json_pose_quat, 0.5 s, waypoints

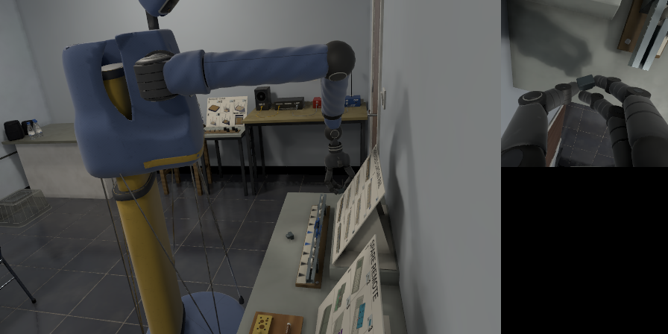R 751 10 61, 9 -7 -99, -98 19 -10, 9, tips 0 -19 174, 15 24 178, -15 0 174. Base. Camera 272 -1457 798, 5 93 -37, 99 -10 -10
{"arm": {"position": [0.751, 0.010, 0.061], "rotation": [0.012, -0.635, 0.771, -0.057], "gripper": 0.009, "thumb": [0.000, -0.019, 0.174], "index": [0.015, 0.024, 0.178], "middle": [-0.015, 0.000, 0.174]}, "base": [0.000, 0.000, 0.000]}

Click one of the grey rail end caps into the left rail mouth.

{"arm": {"position": [0.677, 0.040, 0.058], "rotation": [-0.039, -0.884, 0.462, -0.059], "gripper": 0.000, "thumb": [0.000, 0.002, 0.164], "index": [0.015, -0.004, 0.167], "middle": [-0.015, -0.005, 0.172]}, "base": [0.000, 0.000, -0.001]}
